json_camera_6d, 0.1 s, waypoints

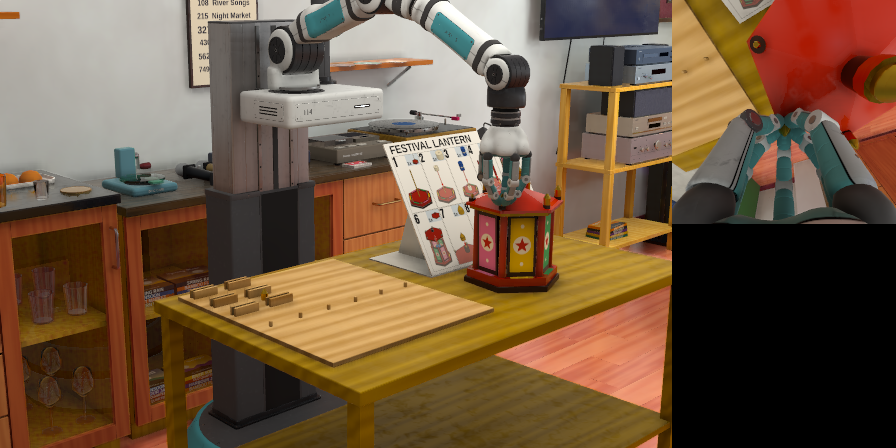R 340 -54 1908, 1 97 24, 80 14 -58, 8, tips 0 -13 146, 13 -4 146, 7 10 146, -6 8 147, -10 -4 147. Base. Camera 605, 0 -97 -24
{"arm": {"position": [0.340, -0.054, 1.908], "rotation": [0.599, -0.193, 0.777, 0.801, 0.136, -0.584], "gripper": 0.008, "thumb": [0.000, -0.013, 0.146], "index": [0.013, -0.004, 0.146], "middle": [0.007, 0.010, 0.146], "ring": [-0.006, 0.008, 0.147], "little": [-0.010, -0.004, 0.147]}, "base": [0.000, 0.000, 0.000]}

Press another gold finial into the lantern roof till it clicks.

{"arm": {"position": [0.341, -0.052, 1.909], "rotation": [0.602, -0.206, 0.772, 0.798, 0.136, -0.587], "gripper": 0.000, "thumb": [0.000, 0.002, 0.137], "index": [-0.009, 0.003, 0.132], "middle": [-0.005, -0.009, 0.132], "ring": [0.006, -0.010, 0.132], "little": [0.012, 0.004, 0.132]}, "base": [0.000, 0.000, 0.000]}
